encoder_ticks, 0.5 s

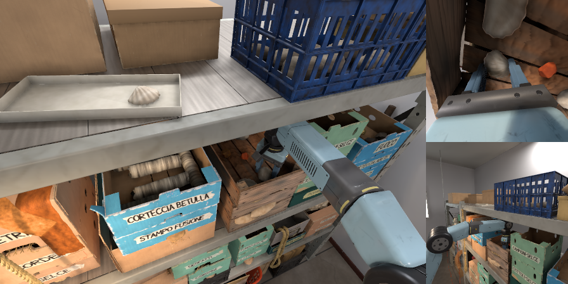R joints -14 19 24 76 -8 87 53, 702 329 1255, 0 0 -100, 26 96 0, 50. Camera 143 339 1836, 71 25 -66, 37 -93 4
1887,2261,2323,2910,1960,3042,2648,50

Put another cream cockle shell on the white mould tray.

1874,2299,2385,2869,1927,3054,2471,49
